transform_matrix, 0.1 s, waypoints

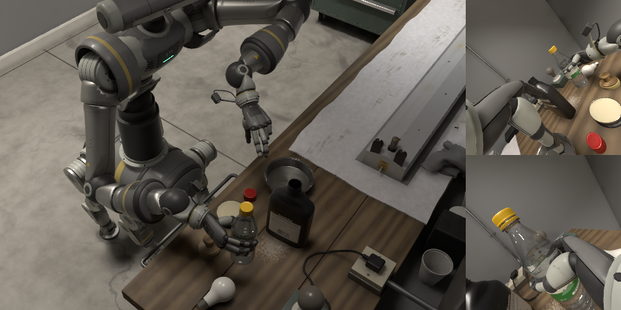R 753 -285 142, 68 71 -17, 72 -69 -1, 45, tips 13 14 105, 17 73 106, 3 71 105, -10 74 102, -23 81 89. L 620 -84 188, 32 -19 -93, -80 46 -37, 81, tips 12 11 103, 20 -88 105, 5 -90 105, -8 -34 55, -18 -33 50. Camera 1106 -824 1106, -41 54 -73, 79 61 1
right matrix: 0.125 0.719 0.684 0.753 0.115 -0.695 0.710 -0.285 0.986 -0.010 -0.169 0.142; gripper: 0.045; thumb: 0.013 0.014 0.105; index: 0.017 0.073 0.106; middle: 0.003 0.071 0.105; ring: -0.010 0.074 0.102; little: -0.023 0.081 0.089
left matrix: -0.502 -0.804 0.319 0.620 -0.865 0.465 -0.190 -0.084 0.004 -0.371 -0.929 0.188; gripper: 0.081; thumb: 0.012 0.011 0.103; index: 0.020 -0.088 0.105; middle: 0.005 -0.090 0.105; ring: -0.008 -0.034 0.055; little: -0.018 -0.033 0.050

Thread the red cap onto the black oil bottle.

right matrix: 0.125 0.719 0.684 0.754 0.117 -0.695 0.710 -0.285 0.985 -0.009 -0.171 0.143; gripper: 0.031; thumb: 0.014 0.041 0.099; index: 0.018 0.057 0.105; middle: 0.003 0.065 0.104; ring: -0.011 0.072 0.102
left matrix: -0.502 -0.806 0.314 0.620 -0.865 0.464 -0.191 -0.083 0.008 -0.368 -0.930 0.187; gripper: 0.080; thumb: 0.012 0.011 0.104; little: -0.018 -0.033 0.049
